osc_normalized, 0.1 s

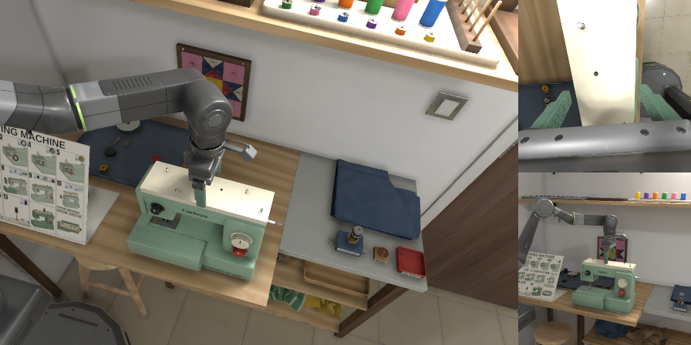R 416 -477 292, 0 -2 -100, -100 0 0, 95. Base. Camera -12 -622 892, 64 5 -77, 22 -97 12

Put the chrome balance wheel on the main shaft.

[0.047, 0.040, 0.057, -0.019, -0.012, 0.023, -0.73, 0.000, 0.000, 0.000]
